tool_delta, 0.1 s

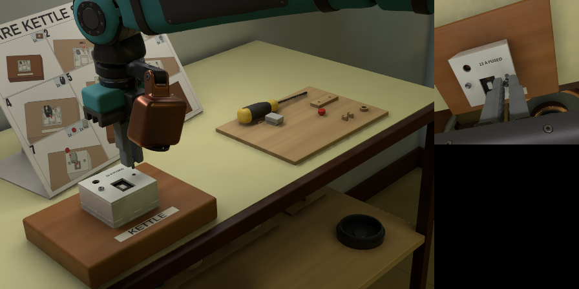R -150 458 869, 0 100 0, 74 0 67, 8. Camera 577, -2 46 89, 100 5 0

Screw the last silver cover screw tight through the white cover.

R500500506500500500492
